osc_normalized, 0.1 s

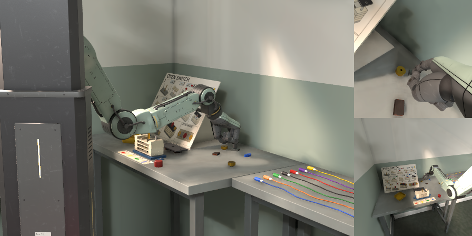R 470 -518 19, 1 -1 -100, 67 -74 1, 0, tips 41 93 113, 37 132 145, 7 48 77, -13 45 71. Base. Camera -1643 -488 545, 98 7 -19, 7 -100 0

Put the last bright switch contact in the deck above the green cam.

[-0.048, 0.006, 0.002, 0.000, 0.000, 0.000, 1.00, 0.000, 0.000, 0.000, 0.000, 0.000, 0.000, 0.000, 0.000, 0.000, 0.000, 0.000, 0.000, 0.000, 0.000, 0.000]
